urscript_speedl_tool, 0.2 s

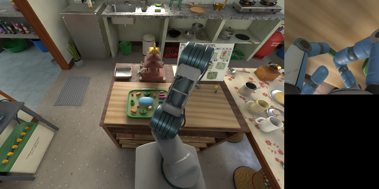R 305 688 549, 0 100 0, -98 0 22, 17, tips 0 -18 157, 21 0 125, 0 18 157, -21 0 125. Base. Camera 742, 0 80 60, 100 0 0

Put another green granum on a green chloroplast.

speedl(in_tool([0.123, 0.089, -0.141, 0.00, -0.01, -0.12]), a=5)
rq_move(252)
set_thumb([0.000, 0.000, 0.000])
set_index([0.000, 0.000, 0.000])
set_middle([0.000, 0.000, 0.000])
set_ring([0.000, 0.000, 0.000])
set_base([0.000, 0.000, 0.00])
